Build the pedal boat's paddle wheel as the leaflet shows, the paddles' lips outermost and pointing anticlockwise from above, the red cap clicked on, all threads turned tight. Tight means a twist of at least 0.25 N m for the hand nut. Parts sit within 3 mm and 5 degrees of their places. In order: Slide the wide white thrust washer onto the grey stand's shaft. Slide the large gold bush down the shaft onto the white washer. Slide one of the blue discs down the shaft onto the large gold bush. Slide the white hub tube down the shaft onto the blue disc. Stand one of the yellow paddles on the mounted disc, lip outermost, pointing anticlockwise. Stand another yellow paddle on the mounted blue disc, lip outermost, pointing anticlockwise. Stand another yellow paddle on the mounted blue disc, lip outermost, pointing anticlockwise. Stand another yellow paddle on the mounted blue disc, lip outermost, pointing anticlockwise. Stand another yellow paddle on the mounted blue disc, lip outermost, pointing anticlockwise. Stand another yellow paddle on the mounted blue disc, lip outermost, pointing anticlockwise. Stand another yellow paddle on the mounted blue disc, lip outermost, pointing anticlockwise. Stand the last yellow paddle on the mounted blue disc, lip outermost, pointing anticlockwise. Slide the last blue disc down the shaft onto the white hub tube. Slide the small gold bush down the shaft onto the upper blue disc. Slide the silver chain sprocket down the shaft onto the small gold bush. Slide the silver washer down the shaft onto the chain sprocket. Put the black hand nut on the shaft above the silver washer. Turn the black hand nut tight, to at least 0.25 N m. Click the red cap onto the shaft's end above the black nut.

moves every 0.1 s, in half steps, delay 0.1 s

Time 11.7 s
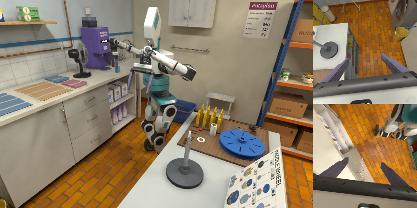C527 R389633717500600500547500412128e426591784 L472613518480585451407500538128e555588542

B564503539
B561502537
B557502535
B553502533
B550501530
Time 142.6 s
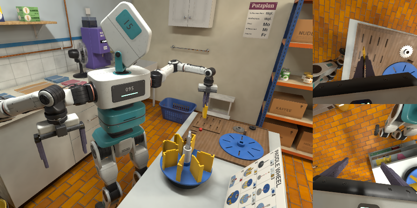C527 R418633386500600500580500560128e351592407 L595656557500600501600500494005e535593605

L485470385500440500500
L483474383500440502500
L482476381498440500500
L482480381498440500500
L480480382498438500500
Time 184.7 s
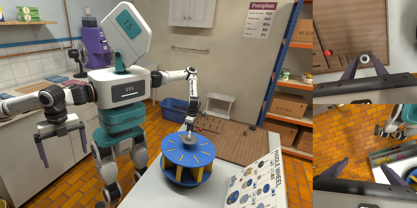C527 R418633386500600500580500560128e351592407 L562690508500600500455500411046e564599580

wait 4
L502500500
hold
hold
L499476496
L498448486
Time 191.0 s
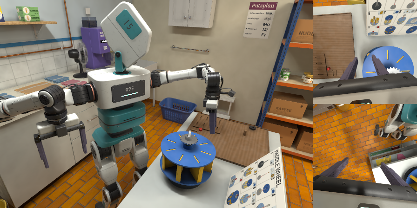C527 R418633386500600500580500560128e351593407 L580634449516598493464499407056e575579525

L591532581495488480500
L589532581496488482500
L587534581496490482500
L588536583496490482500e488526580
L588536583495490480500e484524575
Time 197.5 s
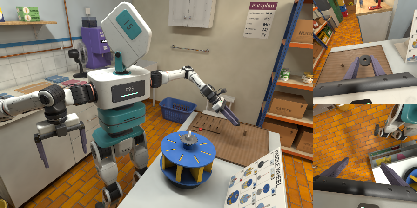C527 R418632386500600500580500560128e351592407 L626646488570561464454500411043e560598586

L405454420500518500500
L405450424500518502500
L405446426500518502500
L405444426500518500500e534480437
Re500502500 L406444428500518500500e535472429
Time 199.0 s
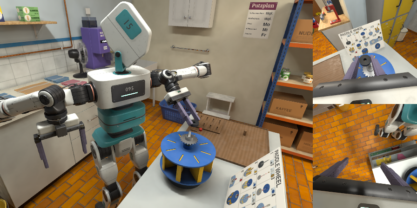C527 R418633386500600500580500560128e351592407 L548615431552562441425501434043e573575519

L491524495
L498518500
L500510500
hold
hold
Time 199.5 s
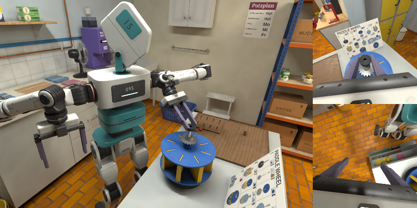C527 R418633386500600500580500560128e351592407 L546619430552562441425500434043e572577514

hold
L500506500500494500500
L498514502498488500500
L498522502500490500500
L498526502500494500500
L502528500
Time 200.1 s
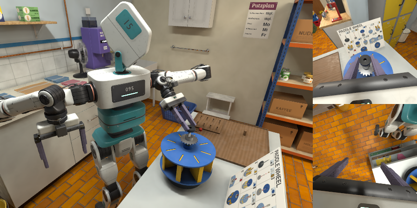C527 R418633386500600500580500560128e351592407 L545622430555562444429500430043e571577510

L500522500
L500516500
L500510500
hold
hold
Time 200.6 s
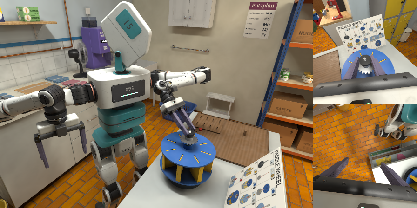C527 R418633386500600500580500560128e351592407 L546627430556561444429499429043e571580509

L500504500502500500525
hold
hold
hold
hold
L500498500
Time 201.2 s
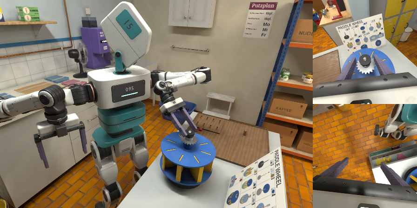C527 R418633386500600500580500560128e351593407 L546628430556562445429500429068e571580509

L506502497508486511500
L510508497524460531500e477476461
L508510499532440546500e463454450
L502504502529428553500e462452459
L499504506519424556500e470464472
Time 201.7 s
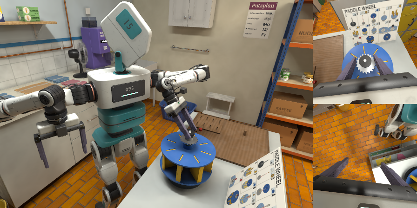C527 R418633386500600500580500560128e351592407 L547629430551583475457500410068e567575502

L495504507509420555500
L493504505501416550500e501510494
L490506503494416547500e511516507
L492504501489414538500
L496504501487410526500
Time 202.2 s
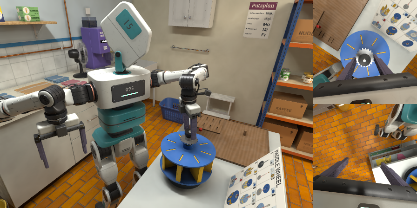C527 R418633386500600500580500560128e351592407 L545630431511599503534500406068e564573498

L498502498490408515500
L498500500495408507500e503492510
L500500500498406500500
L500500500500404500500
L500500500500404500500
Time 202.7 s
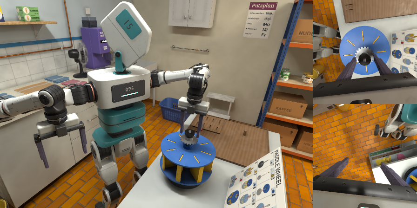C527 R418633386500600500580500560128e351593407 L545631431500600500594500466068e566574503

L502500500502402500500e494484501
L500500500502402500500
L500500500500400500500
L500500500500400500500e497486504
L500500500500398500500
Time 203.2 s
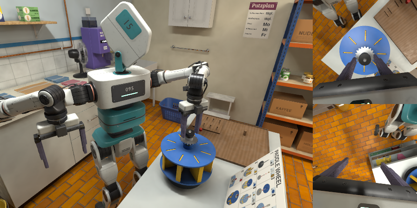C527 R418633386500600500580500560128e351593407 L545631431500600500583500555068e565571503

L500498500500398500500
L500500500500398500500
L500500500500396500500
L500500500500394500500
L500500500500418500500
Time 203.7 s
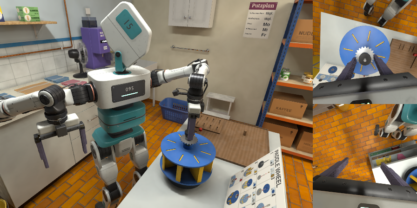C527 R418633386500600500580500560128e351592407 L545631431500600500501500600068e564568503

L500500500500460500500
hold
hold
L500500500500502500460
L500500500500502500460
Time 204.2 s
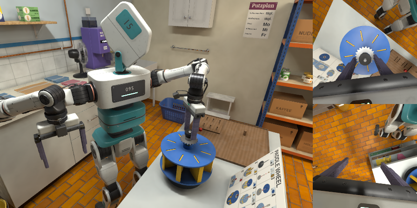C527 R418633386500600500580500560128e351592407 L545631431500600500473500596068e564567504

L500500500500500500460
hold
L500500500500500500460
L500500498498500500490
L500500498498508500490
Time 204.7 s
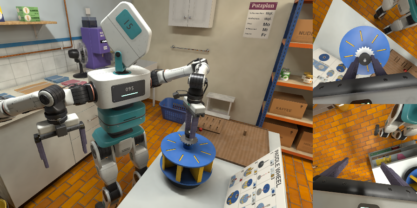C527 R418633386500600500580500560128e351592407 L545631431500600501474499596046e564567504

L500500498500546500490e500500500
L500500498500588500500
L500500498498608500500
L500500498498612500500e506516499
L500500500500612500500
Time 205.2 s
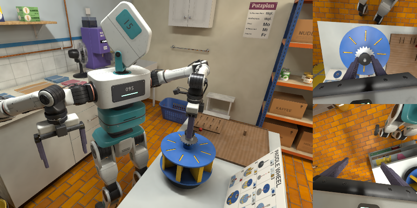C527 R418633386500600500580500560128e351592407 L545631431500600500538500593046e565569503

L500500500500606500500
L500500500498578500500e504508499
L500500500500552500500
L500500500500540500500
L500500500500536500500
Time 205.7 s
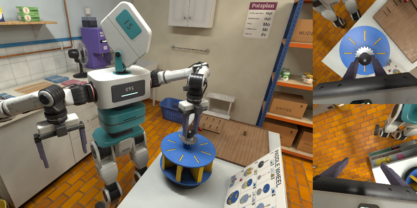C527 R418633386500600500580500560128e351592407 L545631431500600500591500542046e566572503

L500500500500536500500
L500500500500542500500
L502500500500568502500e502506500
L502500500500594502500
L502500500500608500500
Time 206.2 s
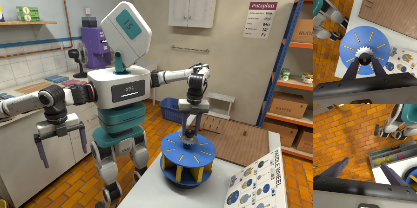C527 R418633386500600500580500560128e351592407 L545631431500600500600500492046e566574502

L502500500500610500500e504512501
L502500500500610500500
L502500500500610500500e502508500
L502500500500610500500
L502500500500612500500
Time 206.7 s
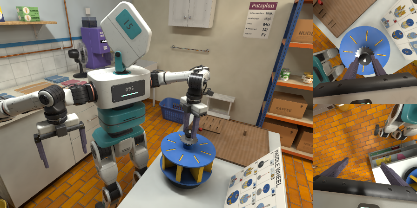C527 R418633386500600500580500560128e351592407 L544631431500600500544500410046e567577502

L504500499500612500500e502510498
L504500499500610500500
L504500497500610500500
L504500497500606500500e499504496
L504500497500580500500
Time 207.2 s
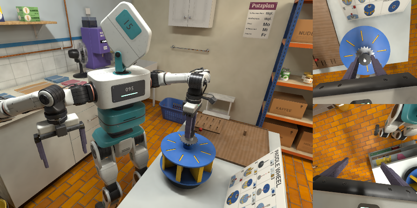C527 R418632386500600500580500560128e351593407 L544631431500600500444500417046e567580501

L504500497500552500500
L504500497500538500500
L504500497500536500500
L502500498500536498500
L502500498500542498500
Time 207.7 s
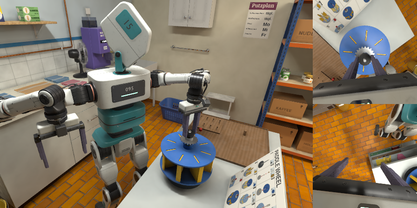C527 R418633386500600500580500560128e351593407 L545631432500600500412500452046e568581501

L502500498500568500500e500500500
L502500498500586500512
L502500498500560500500
L502500498500514500500
L501500496498454500500
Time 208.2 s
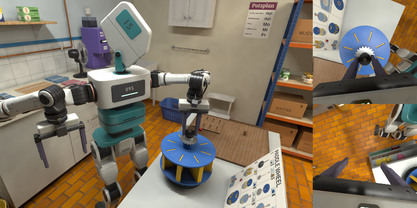C527 R418633386500600500580500560128e351592407 L545631432500600501400500503052e568582500

L500500498500408500500e498490502
L500500500500388500500
L500500500500384498500
L498500500500382500500e501492504
L498500500500382500500
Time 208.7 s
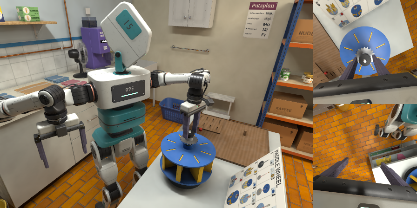C527 R418633386500600500580500560128e351593407 L545631431500600500435500424058e567581501

L500500502500382500500e499486504
L500500500500384500500
L502500500500384500500
L500500500500382500500e499488504
L500500500500382500500
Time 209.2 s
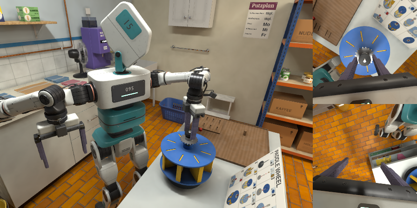C527 R418633386500600500580500560128e351593407 L545631431500600500539500408058e567578501

L500500500500384500500e496484503
L500500500500384502500
L500498500500382502500
L500500500500382500500e496486503
L500500500500384500500
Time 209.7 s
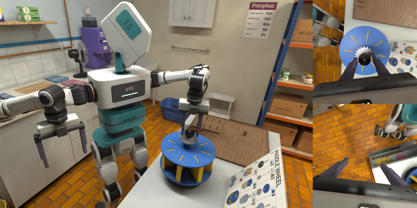C527 R418633386500600500580500560128e351593407 L545631431500600500600500494058e567575502

L500500500500384500500e496486503
L500500500500382500500
L500500500500382500500e494482503
L500500500500384502500
L500500500500384500500e494482503
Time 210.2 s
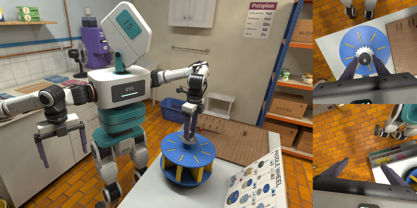C527 R418633386500600500580500560128e351592407 L545631431500600500550500586058e565571503

L500500500500382500500
L500500500500382500500e493482505
L500500500500384500500
L500500500500384500500
L498500500500392500460e493480505
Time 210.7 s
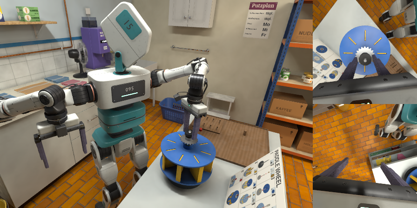C527 R418633386500600500580500560128e351593407 L545631431500600500445500584058e563566504

L500500500500432500460
L500498500500474500460
L500500500
L500500500498500500460
L502500498498500500490
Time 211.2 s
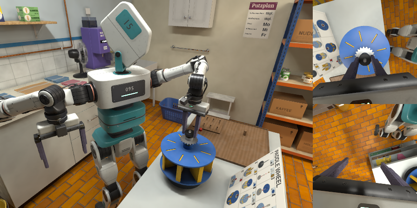C527 R418633386500600500580500560128e351593407 L545631431500600501416499554047e562563504

L502500498500500500490
L502500498500500498490
hold
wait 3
L502500500500550500500
L502500498498598500500
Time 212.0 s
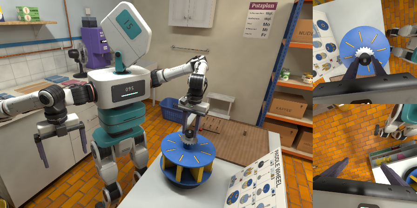C527 R418633386500600500580500560128e351593407 L545631431500600500416499554046e562563504

L502500498498616500500e508516499
L502500498500616500500
L502500498498616498500
L502500498498618500500e506514499
L502500498500618500500
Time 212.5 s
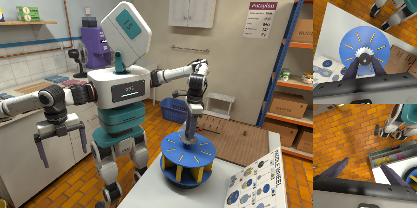C527 R418633386500600500580500560128e351592407 L545631431500600500501500600046e565569503

L502500498498618500500
L502500498498618500500e506516499
L502500498500616500500
L502500498498616500500
L502500498498618500500e504510499
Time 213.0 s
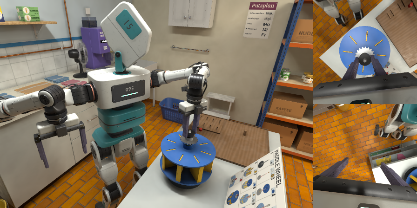C527 R418633386500600500580500560128e351593407 L545631431500600501590500544046e566573502

L502500498500618500500
L502500498500618500500
L502500498500616500500
L502500498500616500500e502510498
L502500498500618502500
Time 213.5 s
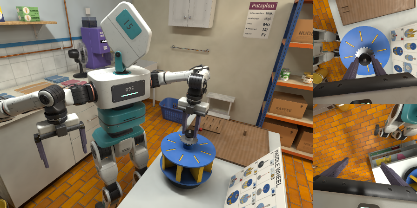C527 R418632386500600500580500560128e351593407 L545631431500600500580500440046e567577502

L502500498500618500500
L502500498500618500500e502508498
L502500498500616500500
L502500498500616500500
L502500498500618500500e499506496
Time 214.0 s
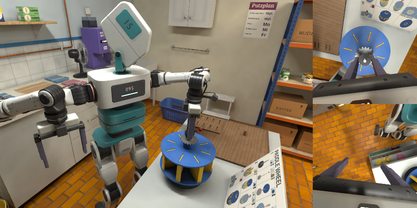C527 R418632386500600500580500560128e351592407 L545631431500600500482500402046e567579501

L502500498500618500500
L502500498500618500500
L502500498500618500500e499506496
L502500498500608500512
L502500498500566500500
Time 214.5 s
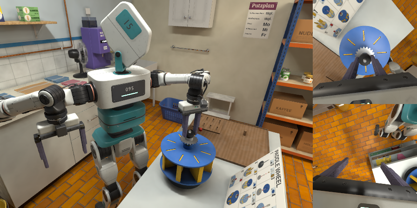C527 R418633386500600500580500560128e351592407 L545631431500600500404500472046e568582500

L502500498500514500500
L502500500500454500500
L500500502500408500500
L498500500500388500500e498486502
L498500500500384500500
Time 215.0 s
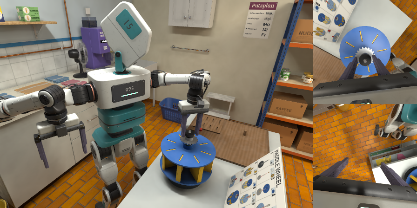C527 R418633386500600500580500560128e351592407 L545631431500600500406500466058e568582500

L500500500500384500500
L500500500500384500500e498490502
L500500500500382500500
L500500500500382500500
L500500500500384500500e498488502
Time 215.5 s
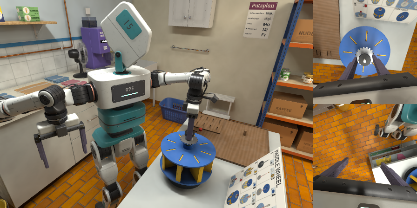C527 R418633386500600500580500560128e351593407 L545631431500600500488500401058e567579501

L500500500500384500500
L500500500500382500500e496484501
L500500500500382500500
L500498500500384500500
L500500500500384502500e496486503
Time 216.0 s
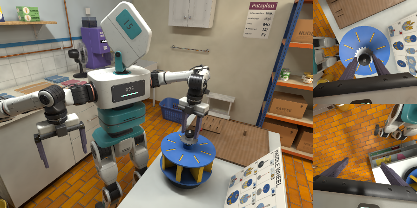C527 R418633386500600500580500560128e351593407 L545631431500600500583499445058e567576502

L500500500500382502500
L500500500500382500500
L500500500500384500500e496484503
L500500500500384500500
L500500500500384500500
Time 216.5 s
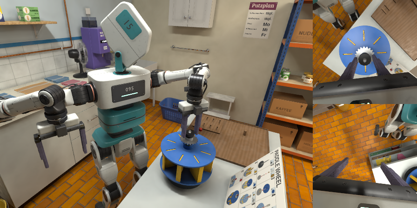C527 R418632386500600500580500560128e351593407 L545631431500600500587500549058e566573503

L500500500500382500500e494484503
L500500500500382500500
L500498500500384502500
L500500500500384500500e495482505
L500500500500382500500
